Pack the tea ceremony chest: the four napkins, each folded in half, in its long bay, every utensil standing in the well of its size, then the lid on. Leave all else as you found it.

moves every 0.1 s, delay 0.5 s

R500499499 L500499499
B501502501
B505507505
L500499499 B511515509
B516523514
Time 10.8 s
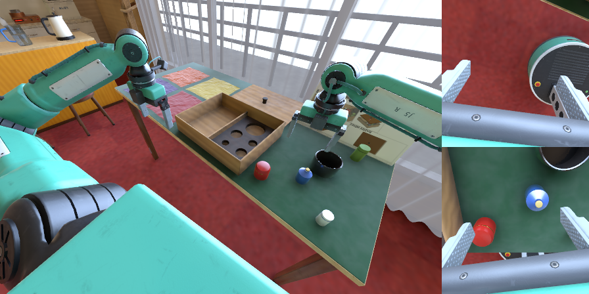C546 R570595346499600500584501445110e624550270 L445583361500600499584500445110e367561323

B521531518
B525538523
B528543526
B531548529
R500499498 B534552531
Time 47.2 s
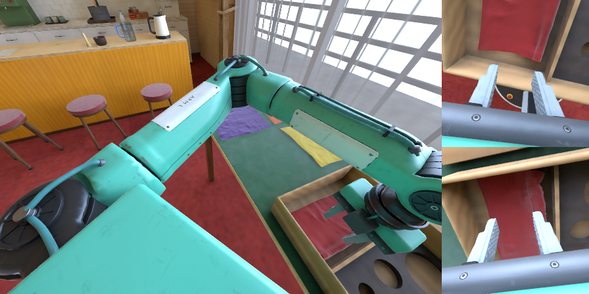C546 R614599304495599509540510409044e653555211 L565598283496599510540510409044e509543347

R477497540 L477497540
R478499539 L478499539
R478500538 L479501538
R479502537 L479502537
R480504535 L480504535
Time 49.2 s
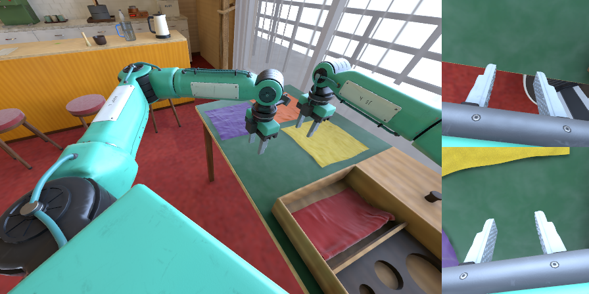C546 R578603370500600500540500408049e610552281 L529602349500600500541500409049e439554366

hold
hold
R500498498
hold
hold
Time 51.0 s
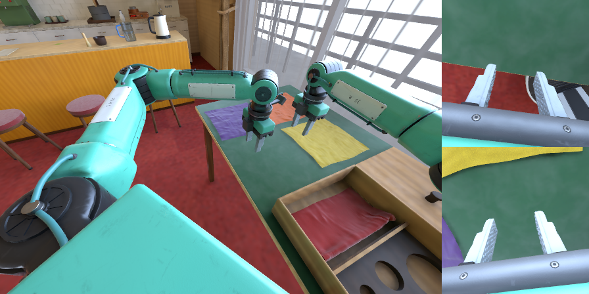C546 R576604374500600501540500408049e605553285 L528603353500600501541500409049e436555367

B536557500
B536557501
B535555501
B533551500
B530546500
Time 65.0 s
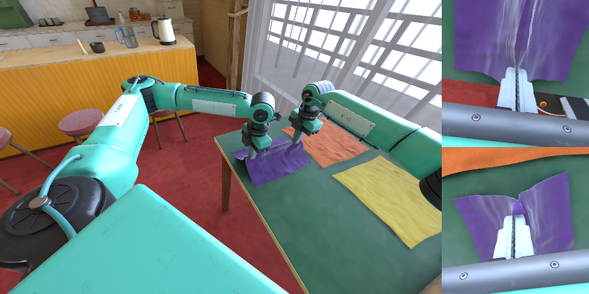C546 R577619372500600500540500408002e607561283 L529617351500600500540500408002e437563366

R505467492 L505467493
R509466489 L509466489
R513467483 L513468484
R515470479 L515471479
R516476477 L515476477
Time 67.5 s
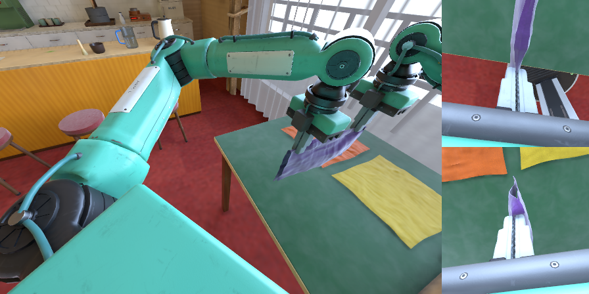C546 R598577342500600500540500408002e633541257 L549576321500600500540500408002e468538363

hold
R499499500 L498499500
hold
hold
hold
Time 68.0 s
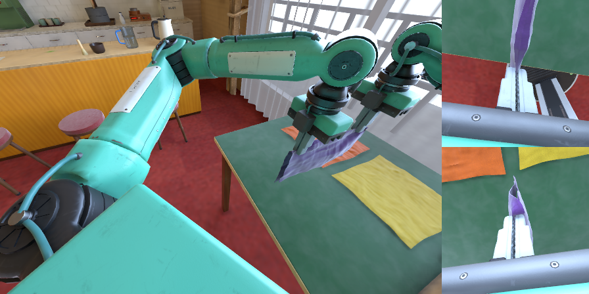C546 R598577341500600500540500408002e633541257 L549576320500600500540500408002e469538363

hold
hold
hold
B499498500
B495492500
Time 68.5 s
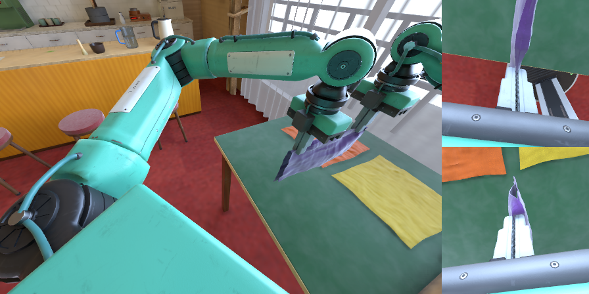C546 R598577341500600500540500408002e633541257 L549576320500600500540500408002e469538363

B489483500
B482473500
B476464500
B471457500
B468451500
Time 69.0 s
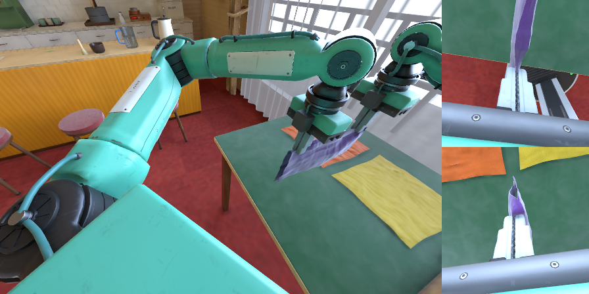C546 R598577341500600500540500408002e633541257 L549576320500600500540500408002e469538363

L500500499 B466447500
R500500499 B464445500
B463444500
B464445500
B466448500
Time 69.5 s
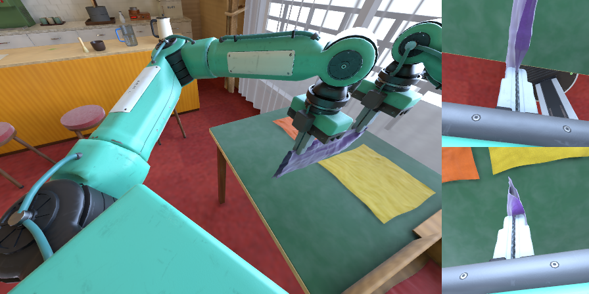C546 R598577341500600500540500408002e632541259 L549576320500600500540500408002e468537366

B469453500
B473458500
B478466500
B484475500
B490485499
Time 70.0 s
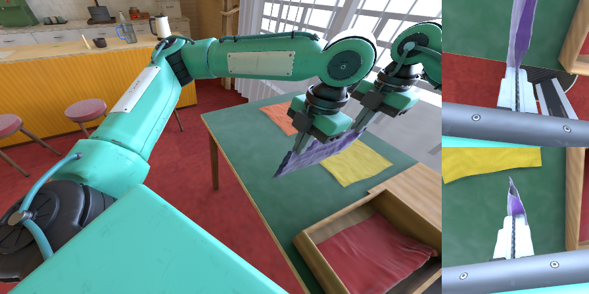C546 R598577341500600500540500408002e632541260 L549576320500600500540500408002e467538367

hold
hold
hold
hold
hold
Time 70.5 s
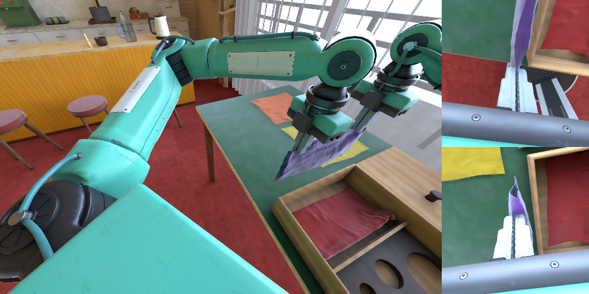C545 R598577342500600500540500408002e632541259 L549576321500600500540501408002e468538365

hold
hold
R499500500 L499500500
hold
hold
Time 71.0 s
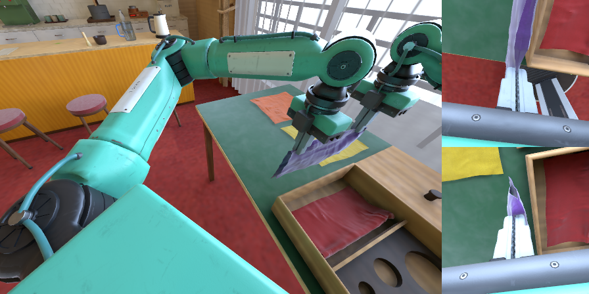C546 R598578341500600500540500408002e633541257 L549576320500600500540500408002e469538363

hold
hold
hold
hold
hold
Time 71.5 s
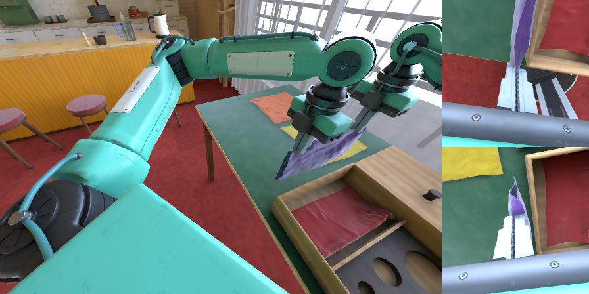C546 R598578341500600500540500408002e633541257 L549577320500600500540500408002e469538363

hold
hold
hold
hold
hold
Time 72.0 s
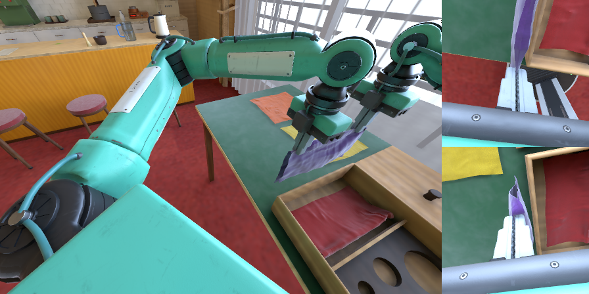C546 R598578341500600500540500408002e633541257 L549577320500600500540500408002e469538363

hold
R501499495 L501499496
R503499492 L503499492
R504499490 L504499489
R504499490 L504499489
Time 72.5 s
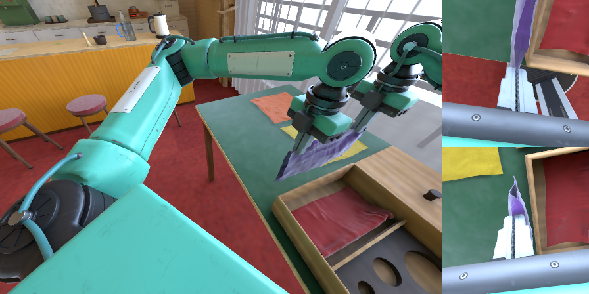C546 R598578341500600500540500408002e633541257 L549577320500600500540500408002e469538363

R504499490 L504499489500499500500
R504498490 L504499490
R504498489 L504499489
R505499489 L504500489
R505499490500499500500 L504500489
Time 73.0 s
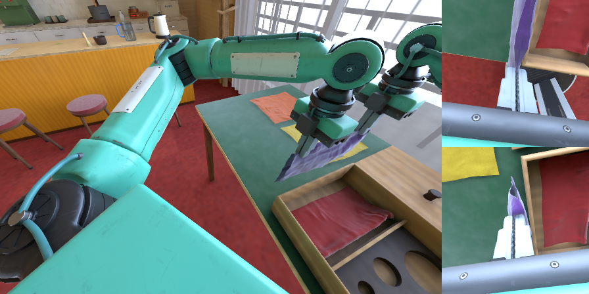C546 R599578339500600500540500408002e634541255 L550577317500600500540500408002e471537363

R504499490 L504500490
R503500490 L503500490
R503503490 L503502490
R503508490 L503509490
R504514491 L503515490
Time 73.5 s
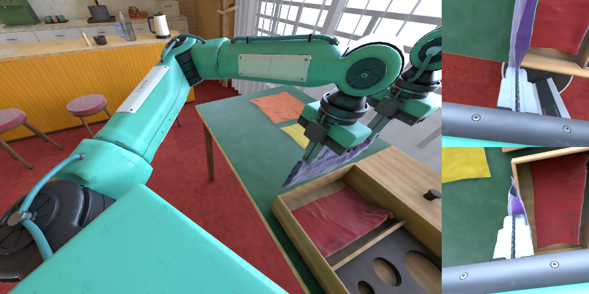C546 R602578333500600500540500408002e638541250 L553577312500600500541500409002e476536361

R502518493 L502518493
R501519496 L500519496
R500520498 L499520497
R499521499 L499520498
R499522499 L499521499
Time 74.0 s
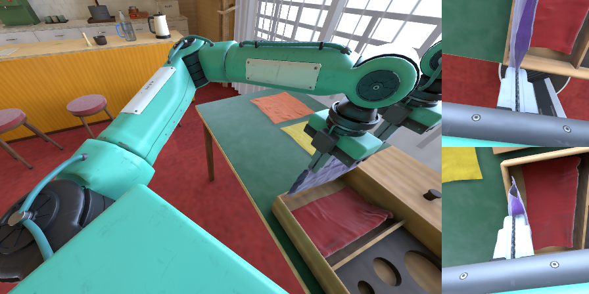C546 R604580328500600500541500409002e641543245 L556579307500600500541500409002e480537360

R499521499501500500500 L499522498e501510501
R500521497 L500522497501500500500
R502520494502500501500 L501521494502500500500
R504520491504500502500 L502520491504500501500
R504519488506500502500 L504518488505500502500
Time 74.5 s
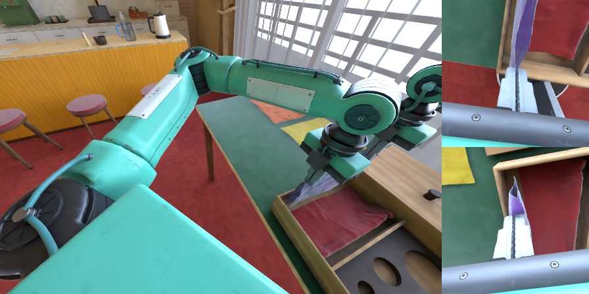C546 R605591327500600500541500409002e643549243 L556590306500600500541500409002e482542360

R505517486506500502500 L505517486506500503500
R506516486505500502500 L505516486505500502500
R506515486504500502500 L505515486504500502500
R506514485504500502500 L505514485504500502500
R505513485504500502500e507506475 L505513485504500502500
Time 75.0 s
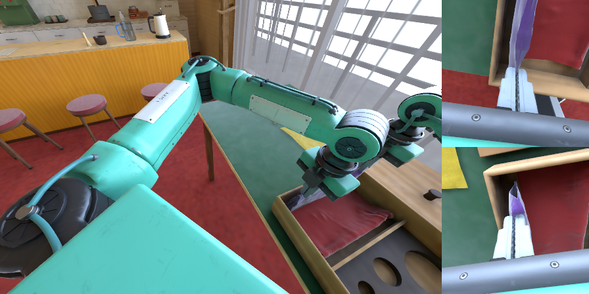C546 R606603324498600504541504409002e645555238 L557602303499600504541505409002e486547360

R505512485504500502500 L505512484504500501500
R505511486504500501500 L504512485503500501500
R505511486503500501500 L504511486503500501500
R505510487503500501500 L504510487503500501500
R505509488503500501500 L504510488503500501500
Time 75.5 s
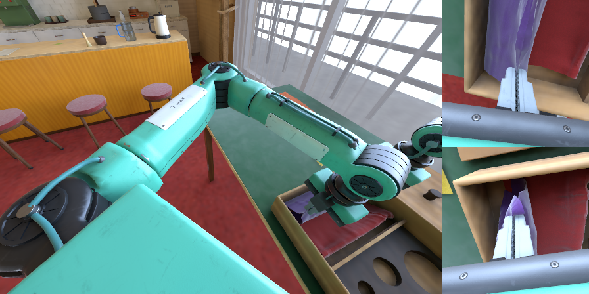C546 R609612317494599513541514410002e650561226 L561611295494599513540514410002e498549354

R504509488 L504509488502500501500
R504508489502500500500 L503508489502500501500
R503508490502500501500 L503508490
R503507490 L502507490501500500500
R503506491501500500500 L502506490501500500500
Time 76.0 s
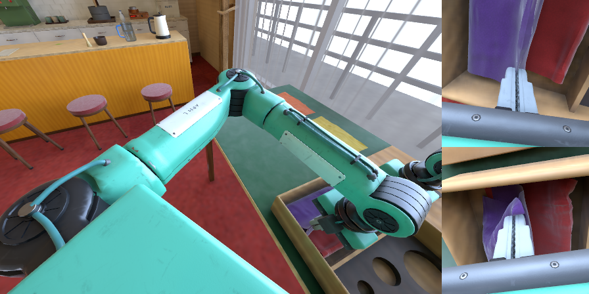C546 R613618309491598519540521411002e652564214 L564617288492598519540521411002e508551348

R503505492501500500500 L502506491501500501500
R503505492501500500500 L502505492501500501500
R503505492 L502504493
R502504493501500500500 L502504493
R502503494 L501504493501500500500
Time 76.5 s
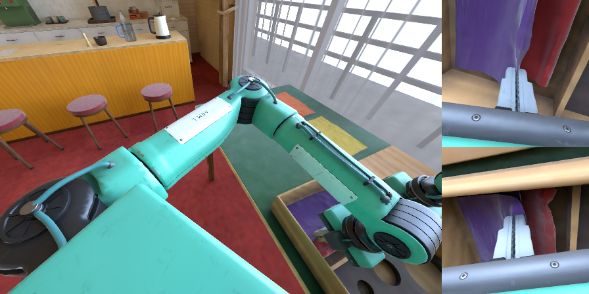C546 R615623304490597522540524411002e653567205 L566622283490597522540524411002e514553343

R502503494 L501504493
R502503494 L501504493
R500502496
hold
hold
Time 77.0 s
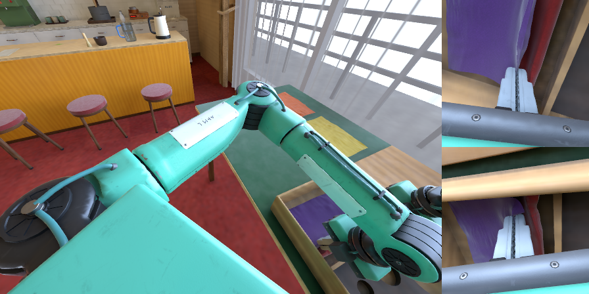C546 R617626300489597523540526412002e653568200 L568625279490597523539526412002e519555340

R499498500
hold
R500499499 L499499498499500500500
R501500497497501498500 L500500496496500498500
R502500495493501497500 L501501494493500497500e493505507
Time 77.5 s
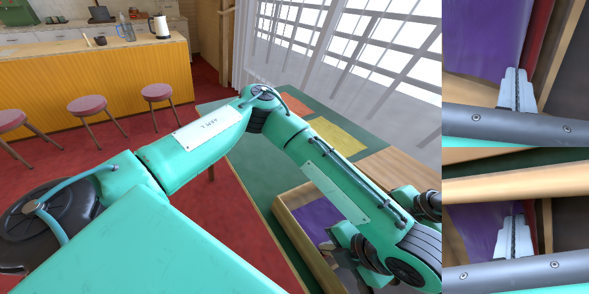C546 R618627298489597523540526412002e653568197 L569626277489597524539526412002e521556337

R502500495492500496500 L501502494492500497500
R502500495494500496500 L501501494493500497500
hold
R500499499499500499500
hold
R499499500
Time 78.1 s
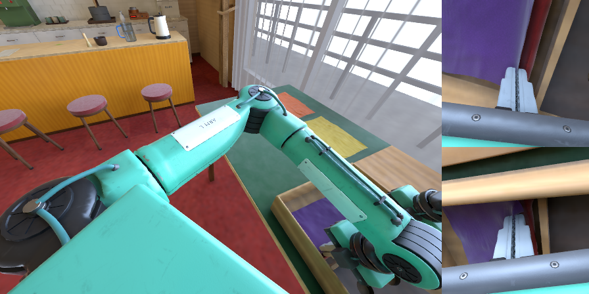C546 R618628297491598519539521411002e653568199 L569627276492598519540521411002e519557339

R499499501500501500515 L498499500500500500515
R497500502 L497499502
R496500503499500500500 L497499503
hold
hold
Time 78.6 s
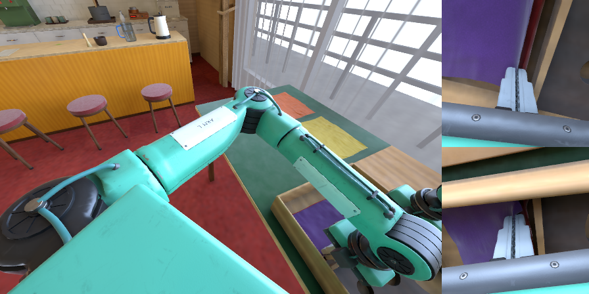C546 R619628296494599513540514410002e653568201 L570627274495599513541514410002e518559341

R498499499
hold
hold
hold
hold
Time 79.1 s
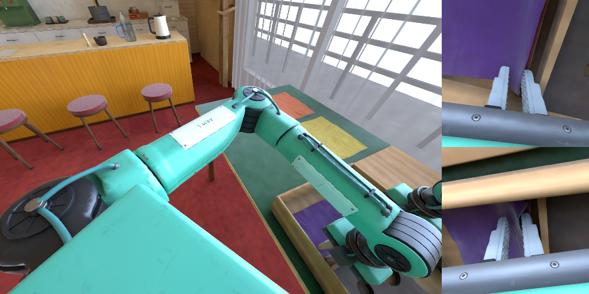C546 R618628297494599512540513409017e653568202 L570627275494599513540514410017e517559341

hold
L498499500
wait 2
R498495500 L499496500499500500500
R498491499 L499493500
R498489498 L499490500
R498489498499500499500 L499488499499500500500
R499486499 L499487499
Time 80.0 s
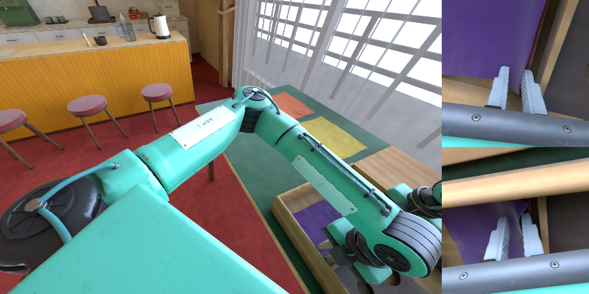C546 R618628296494599512540513409017e653568202 L569627275494599513540514410017e517559341

R499483500499499499500 L499485501499500499500
R499481499 L499481502498500499500
R498478500498500499505 L499478502498500499505
R499473502 L499474504498500499500
R500470506497500499507e500486513 L500471507498500499506
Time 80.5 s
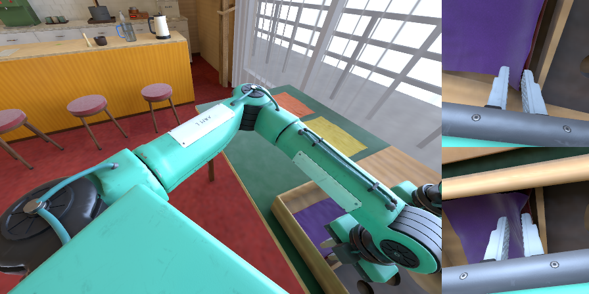C546 R618624296495599511540513409017e653566202 L570623275494599511540512409017e516558342

R501469511497500498500e499485520 L502470512497500498500
R502472516497500498504e498487523 L504472515497500498505e491495506
R507479519497500499500 L507480519497500499500e488491508
R513486522497500499505 L512487522497500499504e491495506
R520490526498500499500 L520491526498500499500e494498504
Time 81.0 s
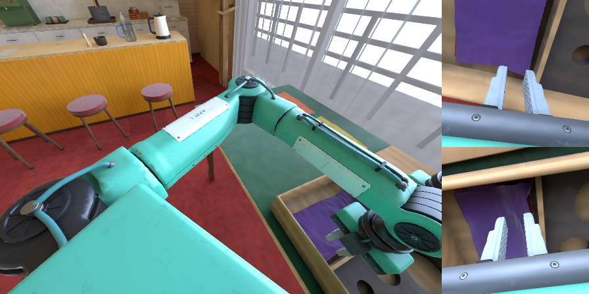C546 R618613297496600509541510409028e653563204 L570612277496600508541509409028e514553344

R525491530498500499504 L527492529498500499504
R531493531498500499500 L532493531
R534493532499500499503 L534494532499500499503
R534495530499500499500 L534496530
R532496527 L533497527
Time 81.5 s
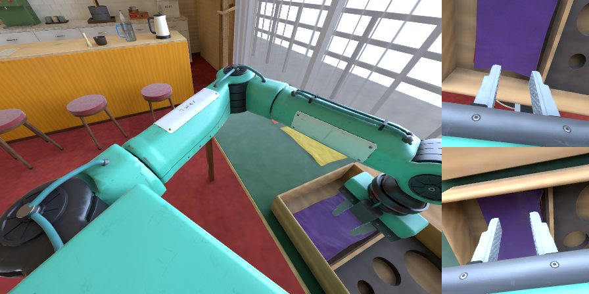C546 R623601307498600503541504409037e652556215 L575601286498600502541503409037e508548348

R529498524 L530498524500500499500
R527499521501500499503 L527500521500500499504
R524502519 L524502519e513501489
R521503518 L522504517e514500488
R519505515 L519504515
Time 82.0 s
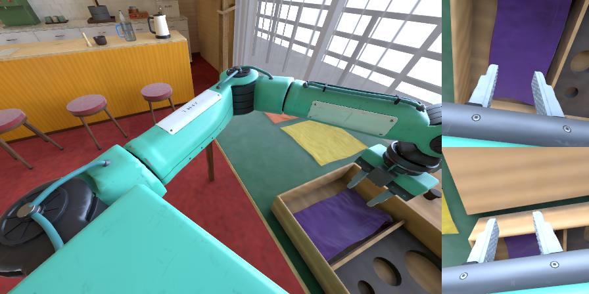C546 R640598323499600500541500409044e649554229 L592598303499600500541500409044e510549346

R517505513 L517505513
R514504511 L515504510
R511503509500500499503 L512504509
R509503507 L509503507
R508502505500500500500 L508503506501500499503
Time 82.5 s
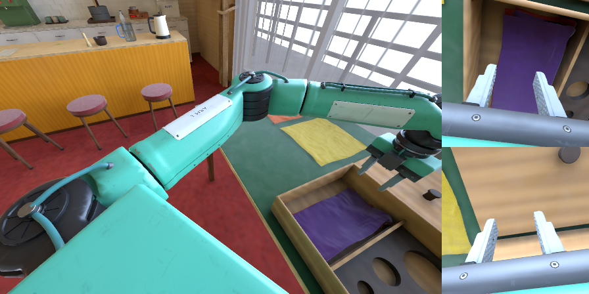C546 R654600334499600501541501409047e644554240 L606600313499600499541500409048e516550341

R506502504 L507502504
R505501504 L505501503
R502500502 L502500502500500500500
hold
hold
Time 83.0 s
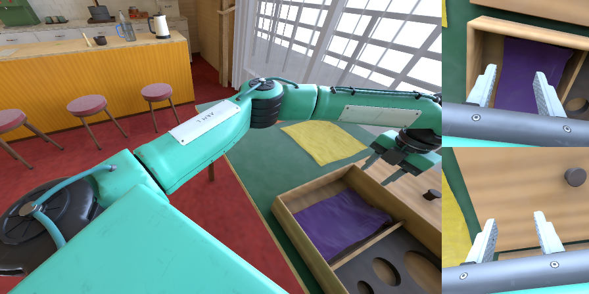C546 R661602339500600500541500409047e641554247 L613602319499600499541499409048e521551336

hold
hold
hold
B502502500
B507509500
B515518500
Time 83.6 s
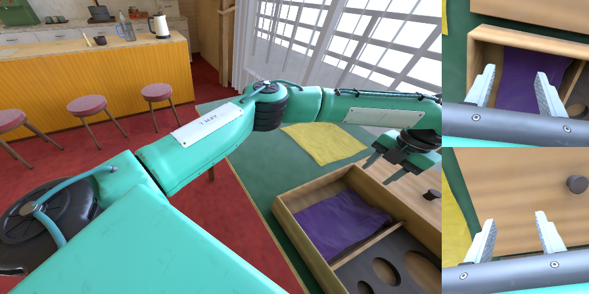C546 R664603340500600500541500409050e639555250 L616603320500600500541500409051e523552334

B523528500
B530536500
L498500502 B535542500
B539546500
B541549500
B542550501
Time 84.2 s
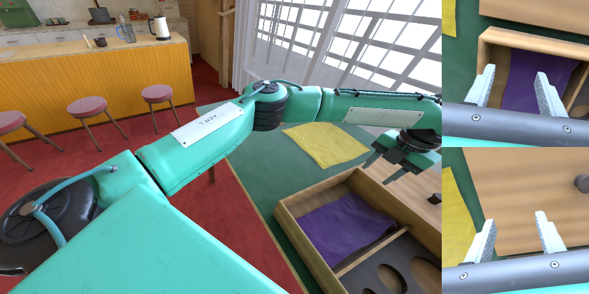C545 R663603341500600501541501409050e639555250 L615603321499600500541500409051e523552334

B542550501
B539546501
B535541500
B529535500
B523528500
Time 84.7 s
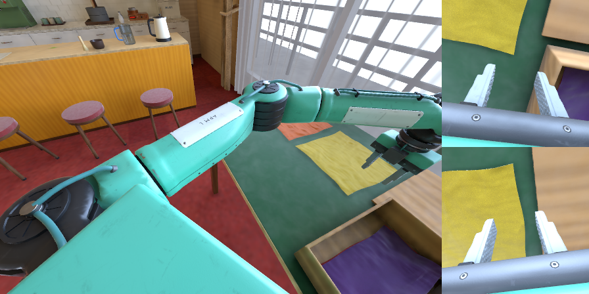C546 R664603341500600500541500409050e640555247 L616603320499600500541500409051e524552331

B515518500
B507508500
hold
hold
hold
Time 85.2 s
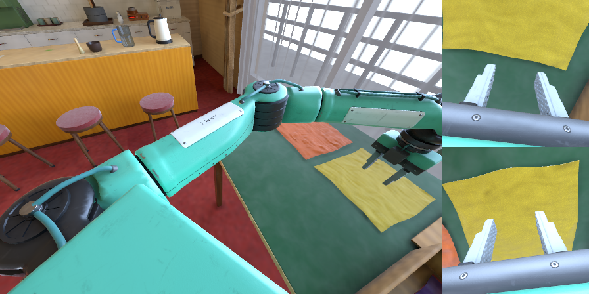C546 R664603340500600500541500409050e640554247 L616603320500600499541500409051e524552331

hold
hold
hold
hold
R499505499 L499505499
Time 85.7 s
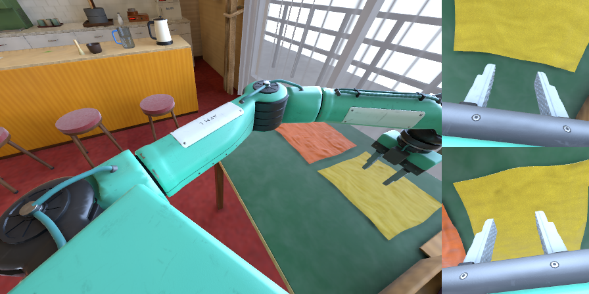C546 R664603340500600501541501409050e639555250 L616603320500600500541500409051e523552334

R500513499 L499512499
R501522499 L500522499
R502529499 L501529498
R503536498 L502536497
R504540498 L502538497
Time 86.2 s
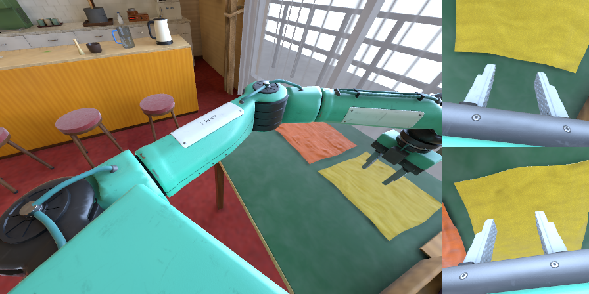C546 R664603340500600500541500409050e639555250 L616603320500600500541500409051e523552334

R503538498 L502537497e505519493
R502532498 L501532498
R501524498 L500523499
R501516499 L499515499
R500508499 L499507499
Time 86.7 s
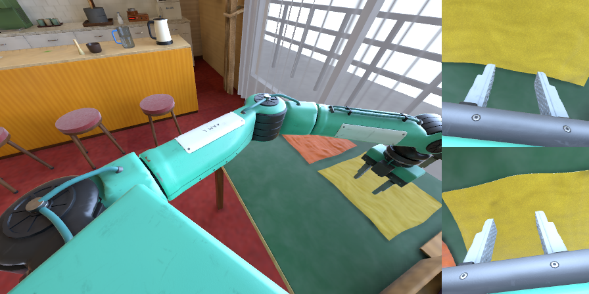C546 R665619340500600500541500409050e639561250 L617618319499600500541500409051e524560333

R499501499 L499502499
hold
hold
hold
hold
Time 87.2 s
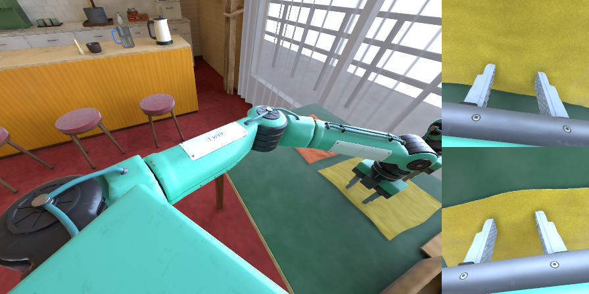C546 R667633339500600500541500409050e638568250 L618632319499600500541500409051e526567331

R498499499 L498500500
R498500499 L498501500
R499502499 L499502500
R499503500 L499501499
R498502500 L499501499
R498502499 L498502500
R499502499 L498502500500500499497
L498503500
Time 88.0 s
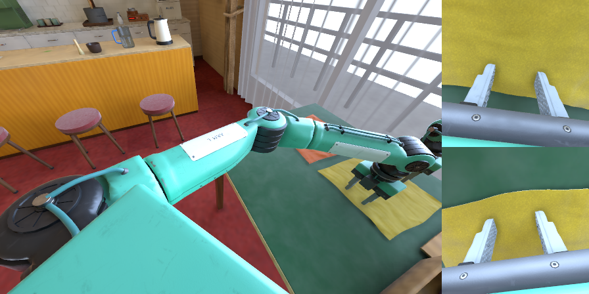C546 R667633339500600500541500409050e638569250 L618633319499600500541500409051e526568331

hold
R499503499 L499502500
R499503499499500500490 L499502500500500500493
R499503499499500500490
hold
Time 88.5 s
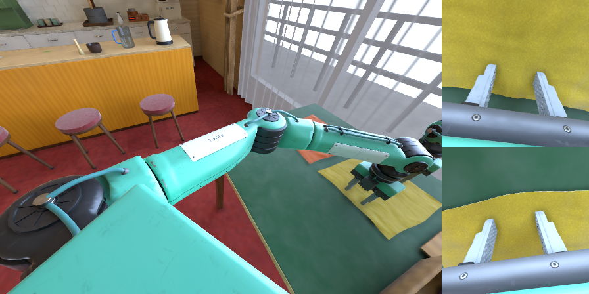C546 R667634340500600501541500409050e638569251 L618633319500600500541500409048e526569331

R499502498
R499502499500500500493 L499502500500500500492
R499503499
hold
R499502499
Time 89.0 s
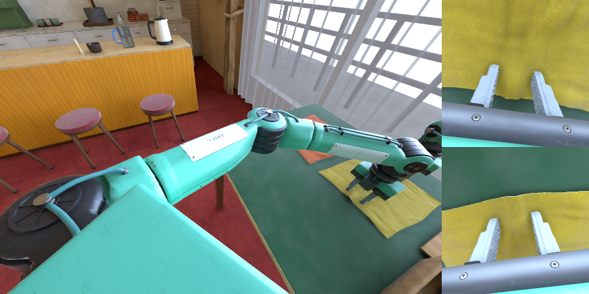C546 R667634340500600500541500409041e638569251 L618633319500600500541500409042e526569331

R499502499499500500493 L498502500500500500492
hold
hold
hold
R499503498500501500492 L499502500500500500493
hold
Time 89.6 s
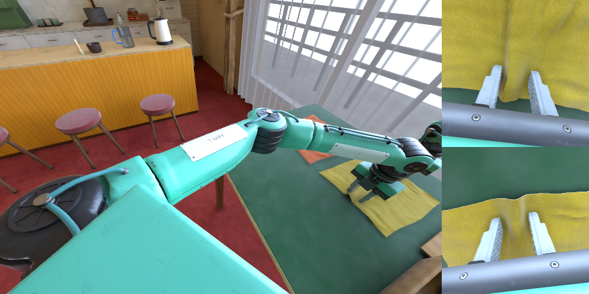C546 R667634340500600500541500409034e638569251 L618633319500600500541500409034e526569331

hold
R499502499
R499503499499500500493 L498502500500500500492
hold
hold
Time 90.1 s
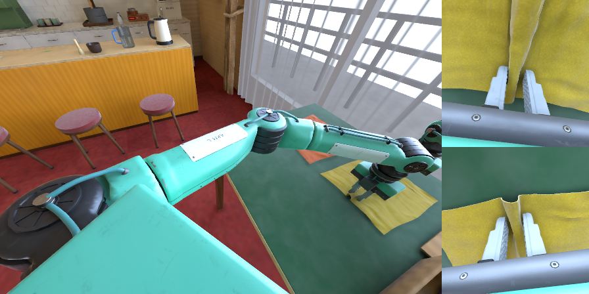C546 R667634340500600501541501409020e638569251 L618633319500600500541500409021e526569331

R500502498
R500502498500500500493 L499502499500500500493
R499502499500500500493 L499502499500500500493
R499502499500500500495 L499502500500500500495
R499503499499500500495 L498502500500500500495
R499503499499500500495 L498502500500500500495
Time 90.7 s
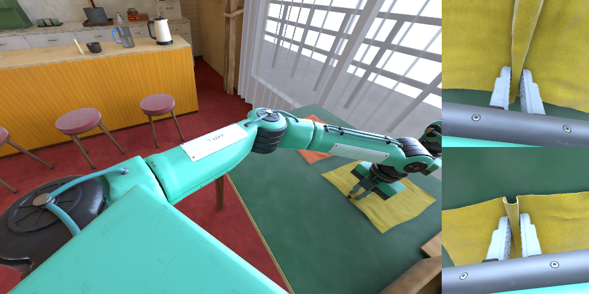C546 R667634340500600500541500409013e638569251 L618633319500600500541500409013e526569331

hold
hold
hold
R499501499 L499501500
R499499499 L499499500
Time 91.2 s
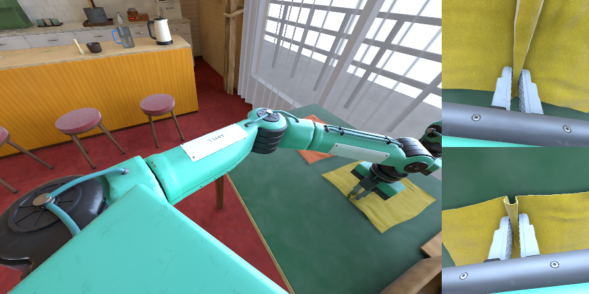C546 R667634340500600500541500409010e638569251 L618633319500600500541500409010e526569331

R499497499 L499497500
R499494499 L498494500
R499492499 L498492499
R498491499 L498491499
R498490499 L498491499
R498489500 L498490500
R498487500 L498488500
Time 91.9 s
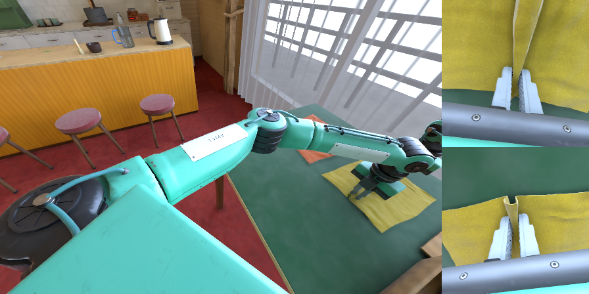C546 R667634340500600500541500409010e638569251 L618633319500600500541500409010e526569331

R498485500 L498486500500499500500
R499483499 L499484500
R498482499 L499482500
R498480499 L498479500
R498477500 L497477500e501486500
